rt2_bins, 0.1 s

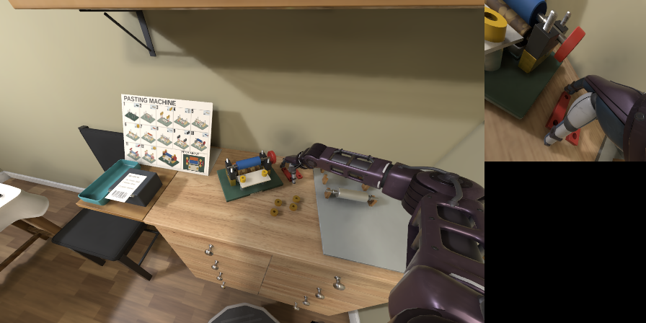R 573 -287 13, 0 0 -100, 99 14 0, 81, tips 12 -11 103, 20 88 105, 5 90 105, -8 34 54, -18 33 49. Base. Camera 133 -16 525, 72 -12 -68, -16 -99 0

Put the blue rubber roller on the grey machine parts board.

0 128 128 129 128 128 128 0 128 128 128 128 128 128 128 128 128 128 128 128 128 128 128 128 128 128
